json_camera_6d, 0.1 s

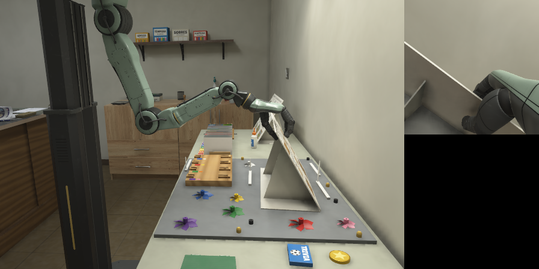R 299 -2 1218, 36 92 15, 92 -33 -23, 20, tips 20 36 149, 27 74 150, 5 76 150, -16 76 145. Base. Camera 498, -2 -97 -22
{"arm": {"position": [0.299, -0.002, 1.218], "rotation": [0.167, -0.222, 0.961, 0.916, -0.325, -0.235], "gripper": 0.020, "thumb": [0.020, 0.036, 0.149], "index": [0.027, 0.074, 0.150], "middle": [0.005, 0.076, 0.150], "ring": [-0.016, 0.076, 0.145]}, "base": [0.000, 0.000, 0.000]}

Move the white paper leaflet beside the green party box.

{"arm": {"position": [0.302, 0.001, 1.218], "rotation": [0.168, -0.222, 0.961, 0.915, -0.327, -0.235], "gripper": 0.011, "thumb": [0.020, 0.041, 0.149], "index": [0.027, 0.067, 0.150], "middle": [0.005, 0.071, 0.150], "ring": [-0.016, 0.071, 0.145]}, "base": [0.000, 0.000, 0.000]}
